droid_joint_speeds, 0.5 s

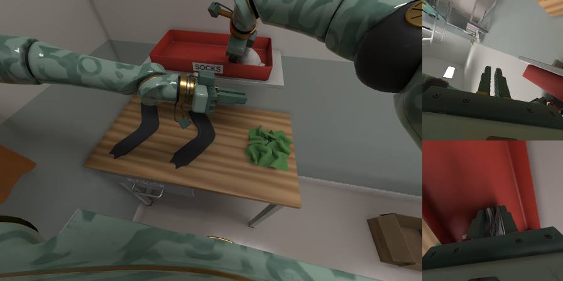R joints 107 -9 -114 41 -101 62 -50, 686 52 1161, 57 16 -80, 82 -11 56, 32. L joints 103 47 -115 119 -112 -7 -149, 447 6 1168, 27 -94 -22, 94 31 -17, 9. Torso joints 407. Base. Head 11 54. Camera 116 15 1434, 57 12 -81, 20 -98 0

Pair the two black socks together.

[0.13, 0.00, 0.04, 0.11, 0.03, 0.11, 0.05, 0.67, 0.00, 0.00, 0.00, 0.00, 0.00, 0.00, 0.00, 0.91, 0.000, 0.000, 0.000, 0.000, 0.00, 0.00]
